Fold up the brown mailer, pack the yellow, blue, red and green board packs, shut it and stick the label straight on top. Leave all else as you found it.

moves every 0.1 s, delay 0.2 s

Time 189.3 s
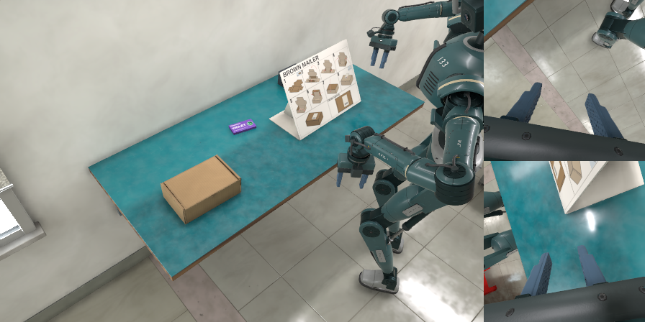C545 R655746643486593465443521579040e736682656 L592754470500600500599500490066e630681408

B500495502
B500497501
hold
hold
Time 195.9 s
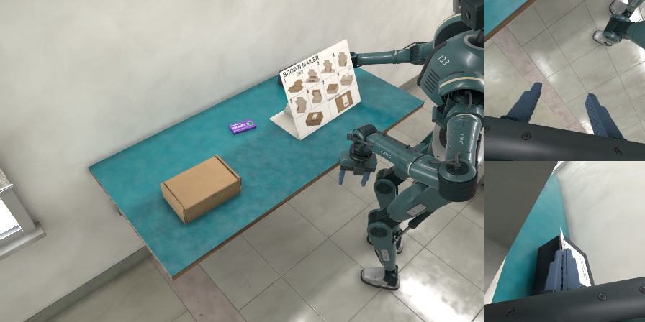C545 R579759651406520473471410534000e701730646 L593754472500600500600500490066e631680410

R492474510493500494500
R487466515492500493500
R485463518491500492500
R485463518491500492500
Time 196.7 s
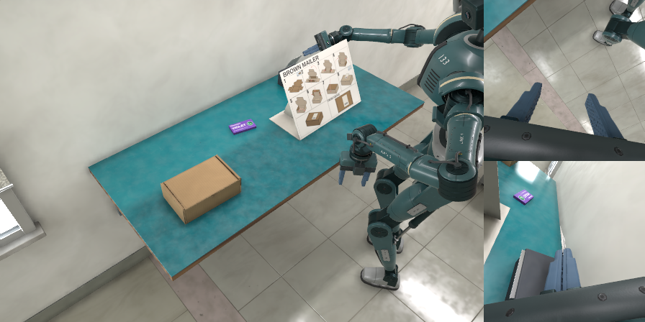C545 R570734661410530467456427552000e691712656 L593754472500600500600500490066e631680410

R509447510502500502500
R509446507503500502500
R509446506503500502500
R510446505502500502500e507476508
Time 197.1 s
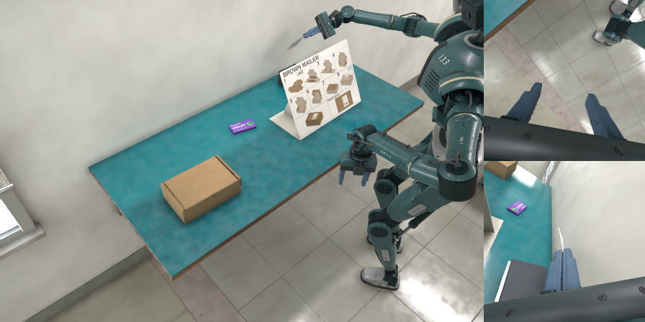C545 R572713666410530467456427553000e693702661 L593754472500600500600500490066e631680410

R511446505502500502500
R510453504502500502500
R505472502
hold
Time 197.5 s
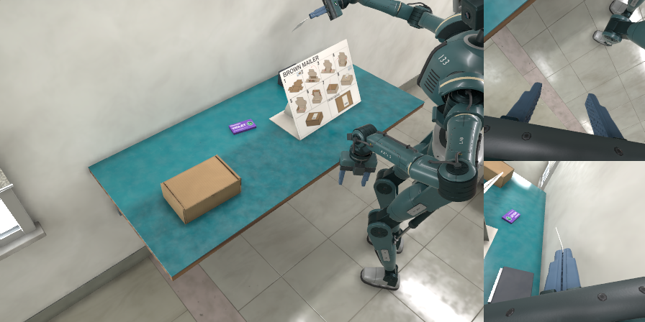C545 R577690668410528468458424550000e696694663 L593754472500600500600500490066e631681410

hold
hold
hold
B500501500
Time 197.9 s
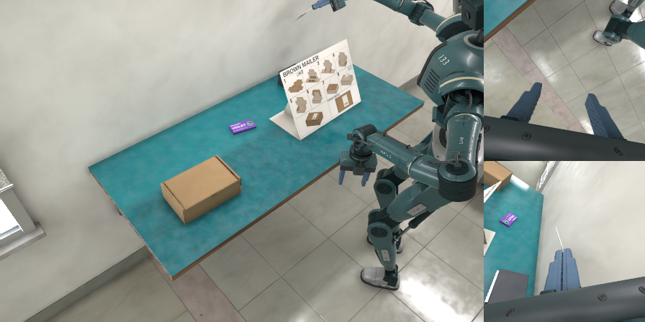C545 R577686668409528468459423550000e696693664 L593754472500600500600500490066e631681410

R500500500 B501503499
B501505498
B501506497
B501508497
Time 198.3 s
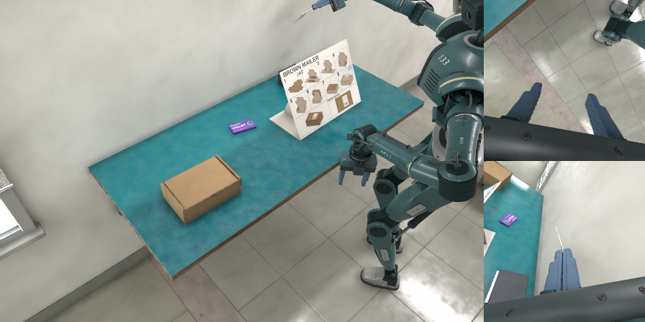C545 R577686668409528468459423550000e695693663 L593754471500600500600500490066e630681409

B502510497
B503512496
B503513495
B503515494
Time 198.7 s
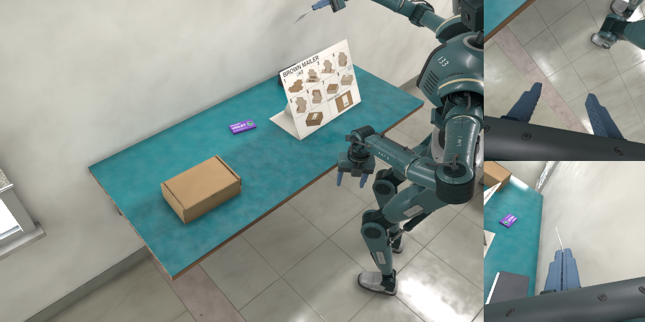C545 R577686666409528469459423550000e695693660 L591754469500600500599500489066e628681407

B503517494
B504519493
B504520492
B504521492
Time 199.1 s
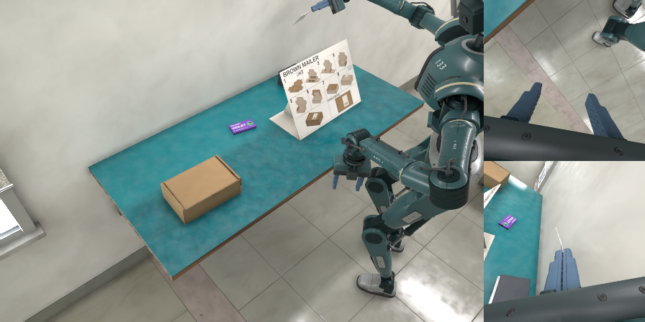C545 R576686662409528471460423551000e693693653 L586754465500600500599500488066e621681401

B505523492
B505524491
B505526490
B505527490
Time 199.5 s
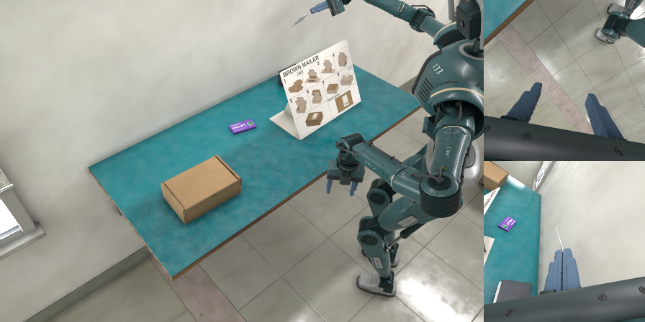C545 R574686657408528473462423552000e691693645 L579754460500600500599500485066e613681395

B506529489
B507530489
B507532488
B507532488
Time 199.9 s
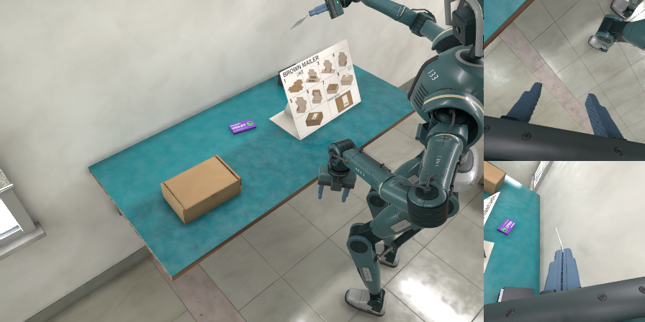C545 R571686651407528476463423553000e688693635 L571754454500600500598500482066e602681388

B507534487
B507534487
B507536487
B507536487
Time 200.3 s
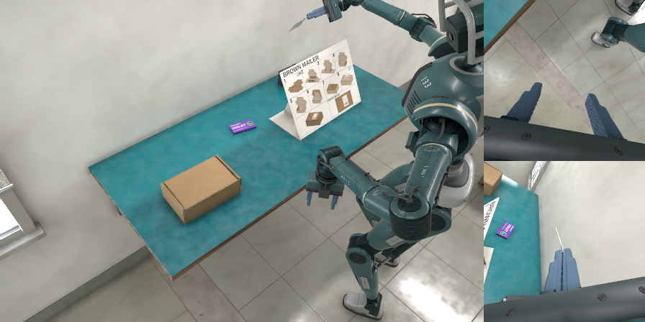C545 R568686643406528479465423554000e684693623 L560754446500600500598500479066e589681379

B508538486
B508538485
B508539485
B508540485
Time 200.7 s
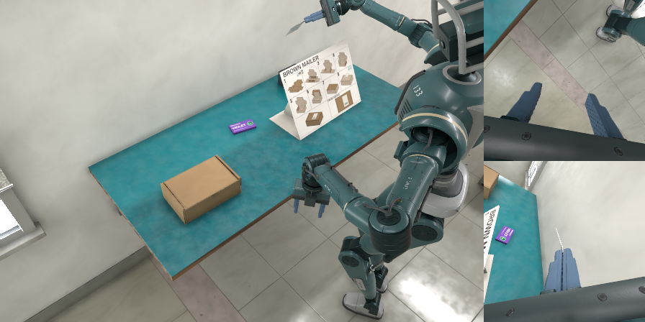C545 R564686635406528483467423555000e680693610 L549754438500600500597500475066e575681370

B509541485
B509541485
B509541485
B509542484
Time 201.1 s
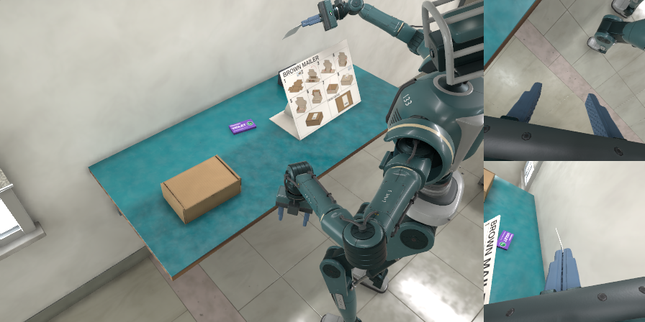C545 R560686626405528487470423557000e674693596 L535754431500600500596500471066e558681361

B509542484
B509542484
B509542484
B509543484
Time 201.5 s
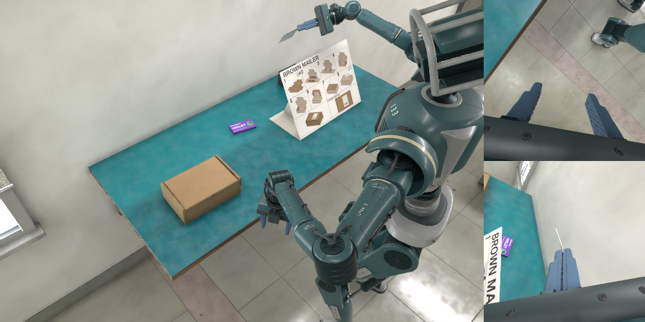C545 R554686617404528492472423558000e667693582 L521754423500600500594500466066e541681353

B509543484
B509543484
B509543484
B509542484
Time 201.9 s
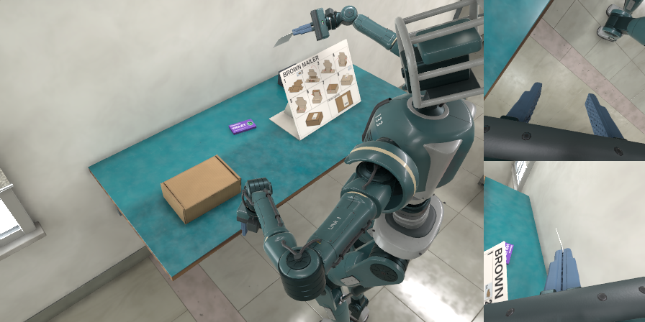C545 R549686609404528496475423559000e659693568 L506754416500600500592500462066e523681345

B509542484
B509542485
B508542485
B508541485
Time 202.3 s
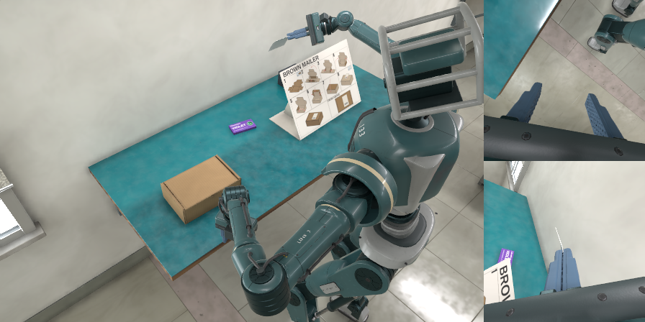C545 R543686600404528500478423560000e651693555 L491754410500600500591500458066e504681338

B508540484
B509540485
B509539485
B508538486
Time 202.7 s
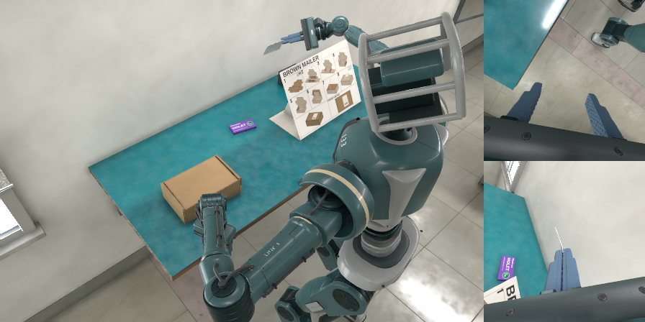C545 R536686592404528505481423561000e643693542 L477754404500600500589500454066e487681332

B508537486
B507537487
B507536487
B507535487
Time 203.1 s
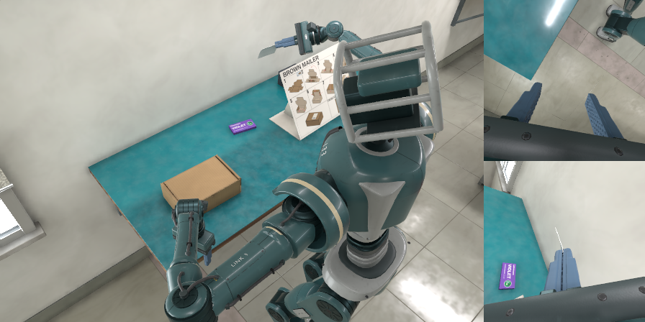C545 R530686585404528509483423562000e635693531 L463754400500600500587500450066e470681327

B507533487
B507532488
B507531488
B506530489
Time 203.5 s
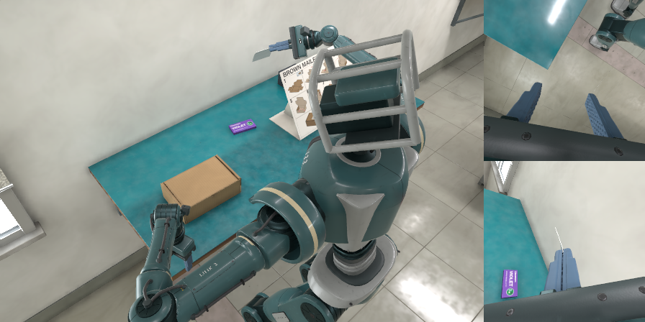C545 R524686579405528512486423563000e627693521 L450754396500600500585500447066e455681323

B506528489
B506527490
B505526490
B505525491
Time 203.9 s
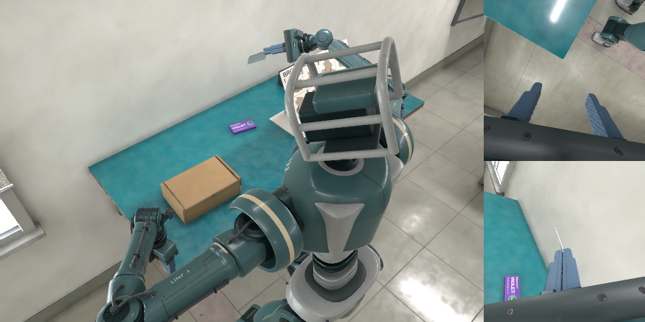C545 R519686574405528515488423563000e620693513 L439754394500600500583500444066e442681321

B505523492
B504521492
B504519492
B504518493
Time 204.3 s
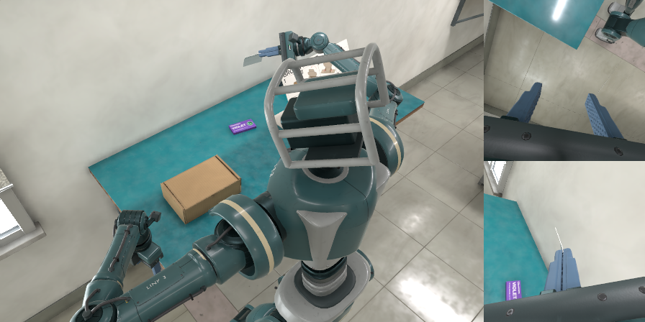C545 R515686570406528518489423563000e614693506 L430754392500600500581500442066e431681319

B503517494
B503515495
B503513495
B502511496
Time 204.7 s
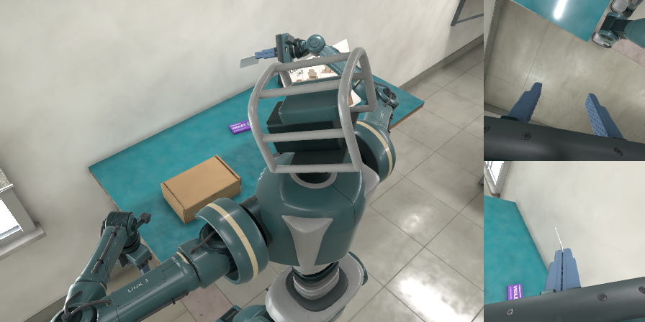C545 R512686567406528520490423564000e610693501 L423754390500600500580500440066e424681317

B502510496
B501508497
B501506498
B501504499
